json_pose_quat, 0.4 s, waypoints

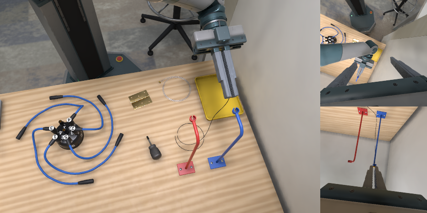R 744 12 1099, 81 -52 -28, 54 84 0, 7. L 582 158 1312, 0 0 -100, 0 100 0, 128. Camera 835 -329 1645, -31 31 -90, 70 71 1
{"right": {"position": [0.744, 0.012, 1.099], "rotation": [0.576, 0.225, 0.767, -0.172], "gripper": 0.007}, "left": {"position": [0.582, 0.158, 1.312], "rotation": [0.000, 0.001, -1.000, 0.000], "gripper": 0.128}}

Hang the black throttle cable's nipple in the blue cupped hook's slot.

{"right": {"position": [0.756, 0.008, 1.108], "rotation": [0.584, 0.221, 0.762, -0.171], "gripper": 0.000}}
